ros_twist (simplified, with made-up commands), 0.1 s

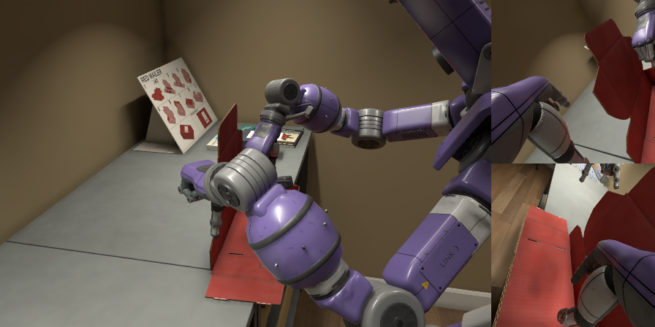R 566 28 913, 1 -2 -100, 16 99 -2, 26, tips 15 19 125, 15 76 125, 6 44 73, -10 40 66. L 553 351 990, 37 -25 -89, -75 49 -45, 72, tips 15 12 123, 15 -105 124, 6 -44 75, -10 -40 66. Base. Camera 152 1011 1385, 40 -84 -37, -90 -43 0

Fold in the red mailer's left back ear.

right_twist: {linear: {x: -0.023, y: 0.076, z: -0.131}, angular: {x: 0.05, y: 0.00, z: -0.10}}
right_gripper: {position: 0.037}
right_thumb: {thumb_x: 0.000, thumb_y: -0.053, thumb_z: 0.000}
right_index: {index_x: 0.000, index_y: 0.058, index_z: 0.000}
right_middle: {middle_x: -0.001, middle_y: -0.010, middle_z: 0.017}
right_ring: {ring_x: 0.000, ring_y: 0.000, ring_z: 0.000}
left_twist: {linear: {x: -0.012, y: 0.086, z: -0.182}, angular: {x: 0.05, y: 0.06, z: -0.49}}
left_gripper: {position: 0.072}
left_thumb: {thumb_x: 0.000, thumb_y: 0.000, thumb_z: 0.000}
left_index: {index_x: 0.000, index_y: 0.000, index_z: 0.000}
left_middle: {middle_x: 0.000, middle_y: 0.000, middle_z: 0.000}
left_ring: {ring_x: 0.000, ring_y: 0.000, ring_z: 0.000}
cmd_vel: {linear: {x: 0.000, y: 0.000}, angular: {z: 0.00}}
